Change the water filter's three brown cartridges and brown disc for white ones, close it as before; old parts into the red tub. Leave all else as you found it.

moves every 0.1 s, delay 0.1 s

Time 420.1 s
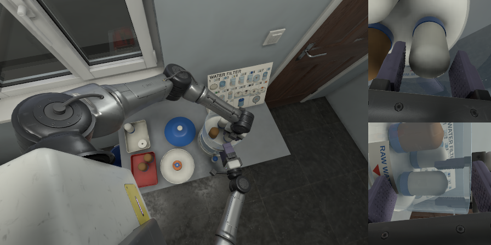C569 R550698292477517596496402517094e523657183 L561700310500600500591500458056e491620335 E560569

L500501499500439500500
L500501499500439500500
L500500499500440500500e495510494
L499500499500440500500
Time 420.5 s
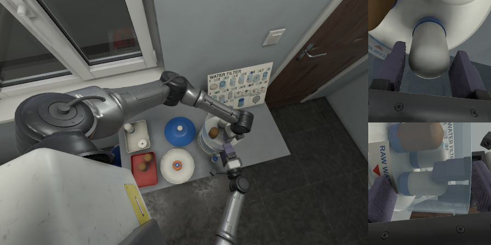C569 R550698292477517596496402517094e523657183 L561700310500600500589500546056e488625332 E560569

L499500499500439500500
L499501499500440500500
L500501500500440500500
L499501500500440500500e495511491
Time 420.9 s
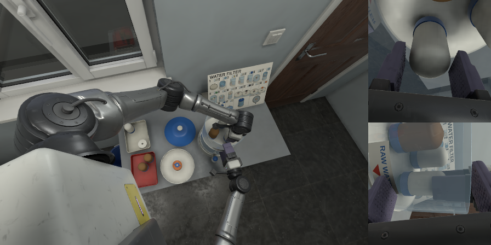C569 R550698292477517596496402517094e523657183 L561700310500600500520500598056e485631329 E560569

L499500499500439500500
L500500499500439500500
L500501499500439500500
L499501500500440500500
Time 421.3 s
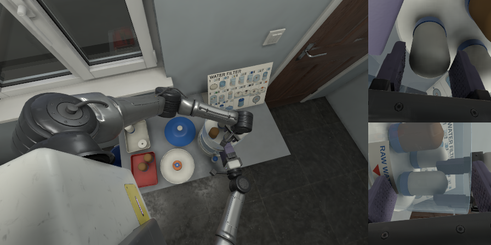C569 R550698292477517596496402517094e523657183 L561700310500600500435500576056e483636324 E560569

L499500500500440500500e495511486
L500500499500440500500
L500500499500440500500
L499501499500439500500
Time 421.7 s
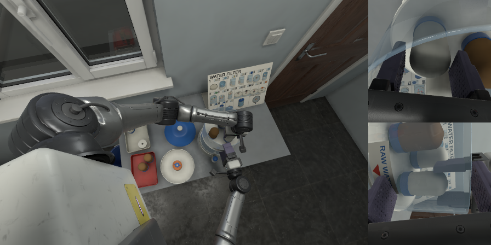C569 R550698292477517596496402517094e523657183 L561700310500600500400500497056e481641317 E560569

L499500500500440500500e498511481
L500500499500440500500
L500501499501440500500
L500501499501444500479
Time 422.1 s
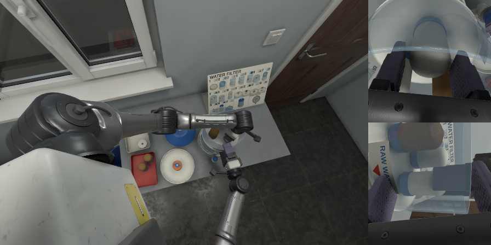C569 R550698292477517596496402517094e523657183 L561700310500600499441500419056e480646308 E560569

L499500500500465500500
L499500500500487500500
hold
hold
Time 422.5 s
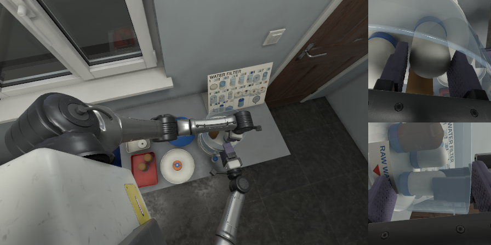C569 R550698292477517596496402517094e523657183 L561700310500600500480500402047e480649301 E560569

hold
L500501500500505500500
L500501500500525500500
L500501500500548500500
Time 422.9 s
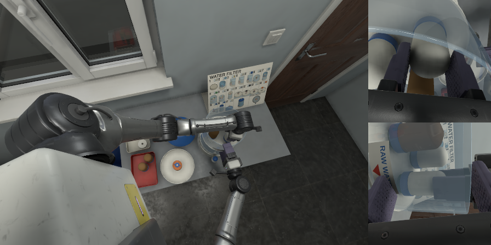C569 R550698292477517596496402517094e523657183 L561700310500600500473500404046e480649301 E560569

L500501500500559500500
L500501500500561500500
L500501499500561500500e501488525
L500501499500562500500
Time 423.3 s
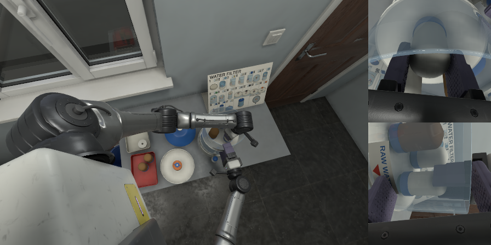C569 R550698292477517596496402517094e523657183 L561700310500600500410500457046e480646309 E560569

L500501499500562500500
L499501499500561500500
L499501499500561500500
L499501499500560500500
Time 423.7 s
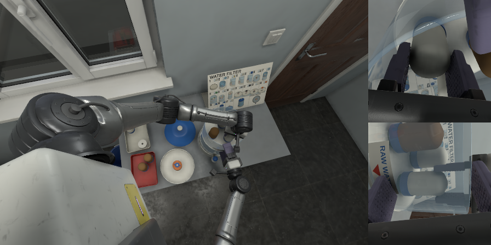C569 R550698292477517596496402517094e523657183 L561700310500600500410500544046e481640318 E560569

L499501499500561500500e505485517
L499501499500561500500
L499501500500560500500
L499501500500560500500
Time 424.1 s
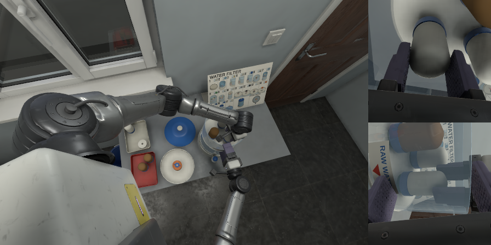C569 R550698292477517596496402517094e523657183 L561700310500600500479500598046e483635325 E560569

L499501500500560500500
L499501500500561500500
L499501500500560500500e507486510
L499501500500560500500
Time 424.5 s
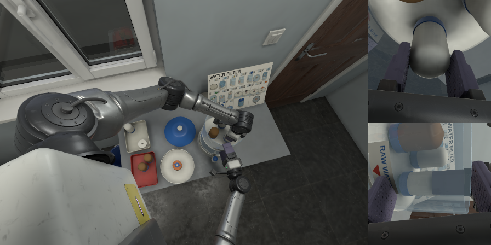C569 R550698292477517596496402517094e523657183 L561700310500600500564500577046e486629330 E560569

L499501500500561500500
L499501500500561500500
L499501500500561500500
L499501500500561500500
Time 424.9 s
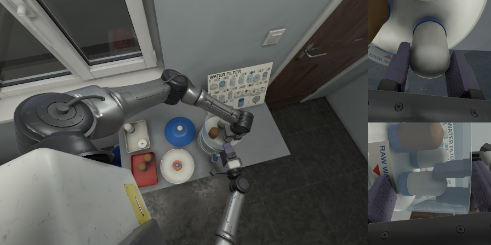C569 R550698292477517596496402517094e523657183 L561700310500600500600500498046e488624333 E560569

L500501500500560500500
L500501500500560500500e509487505
L500501500500560500500
L500501500500561500500
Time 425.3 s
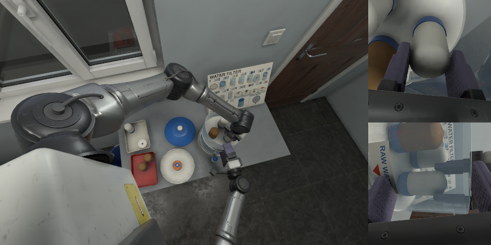C569 R550698293477517596496402517094e523657183 L561700310500600500561500421046e492619335 E560569

L500500500500561500500
L500500500500557499500
L500500500500536499500
hold
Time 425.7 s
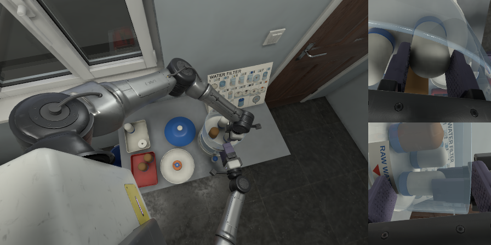C569 R550698293477517596496402517094e523657183 L561700310500600500482500402046e494615336 E560569

L500500500500502500500
hold
hold
L500500500500500500510
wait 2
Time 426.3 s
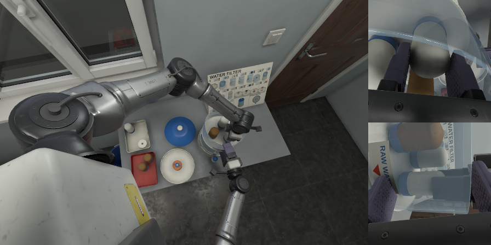C569 R550698293477517596496402517094e523657183 L561700310500600500477500403046e495615336 E560569

hold
L499501499500496500500
L499501499500475500500
L499501499500452500500
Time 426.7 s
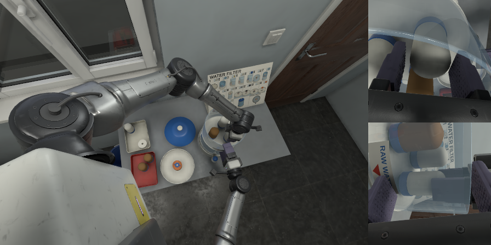C569 R550698292477517596496402517094e523657183 L561700310500600500484500401056e494615336 E560569

L499500499500441500500e495507498
L500500499500440500500
L500500499500440500500
L499501499500439500500
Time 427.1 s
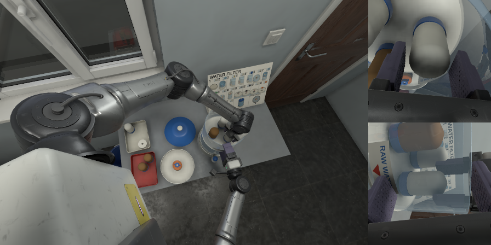C569 R550698292477517596496402517094e523657183 L561700310500600500564500423056e492618335 E560569

L499501499500439500500
L499501500500439500500
L500500500500439500500e495509495
L500500499500440500500
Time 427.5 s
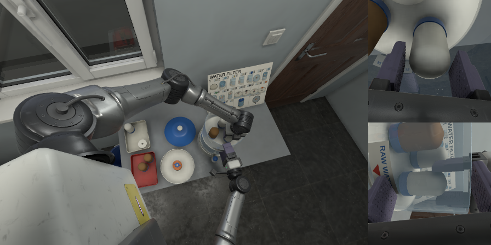C569 R550698292477517596496402517094e523657183 L561700310500600500600500503056e489623333 E560569

L500500499500440500500
L499501499500440500500
L499501499500440500500
L499501499500439500500
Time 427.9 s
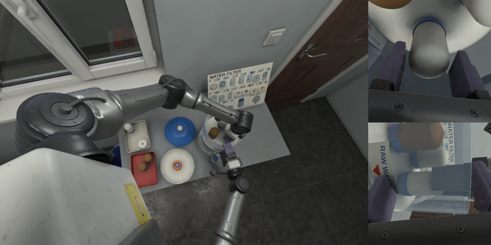C569 R550698292477517596496402517094e523657183 L561700310500600500561500580056e486628330 E560569

L500500500500439500500e495511492
L500500500500440500500
L500500499500440500500
L499501498500440500500
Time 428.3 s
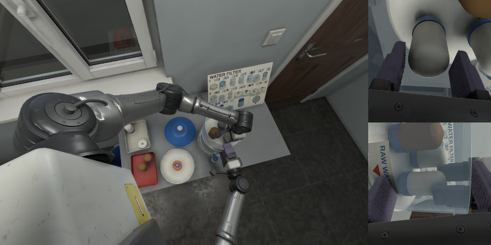C569 R550698292477517596496402517094e523657183 L561700310500600500475500597056e484633327 E560569

L499501500500439500500
L499501500500439500500
L499500500500440500500e496511486
L500500499500440500500
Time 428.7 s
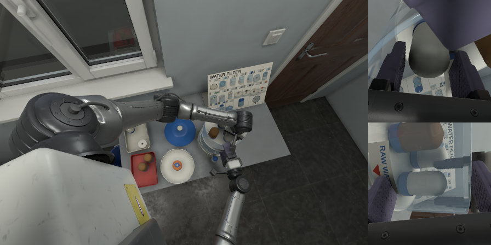C569 R550698292477517596496402517094e523657183 L561700310500600500409500540056e481639320 E560569

L500500499500440500500
L499501498500440500500
L499501500500440500500e498511480
L500501500500439500500
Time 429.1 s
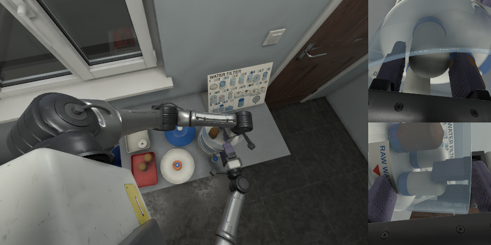C569 R550698292477517596496402517094e523657183 L561700310500600500411500454056e480645312 E560569

L500500500501439500500
L500500498500444500479
L499500499500465500500
hold
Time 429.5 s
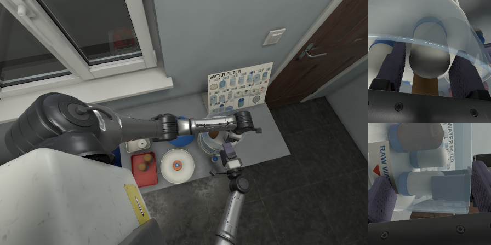C569 R550698292477517596496402517094e523657183 L561700310500600499475499403056e480649302 E560569

hold
hold
hold
L500501500500504500500
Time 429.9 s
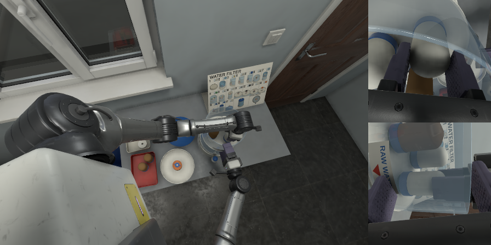C569 R550698292477517596496402517094e523657183 L561700310500600500479500402046e480650300 E560569

L500501500500525500500
L500501499500548500500
L500501499500558500500
L500501499500560500500
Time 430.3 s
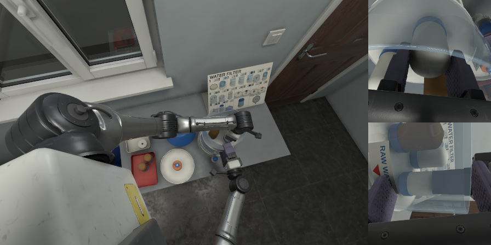C569 R550698292477517596496402517094e523657183 L561700310500600500437500422046e480648304 E560569

L500501499500561500500e501488525
L500501499500561500500
L500501499500561500500
L499501499500561500500
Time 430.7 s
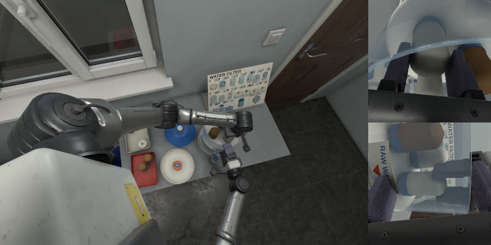C569 R550698292477517596496402517094e523657183 L561700310500600500400500501046e480643314 E560569

L499501499500560500500
L499501499500560500500e504486518
L499501499500561500500
L499501499500561500500
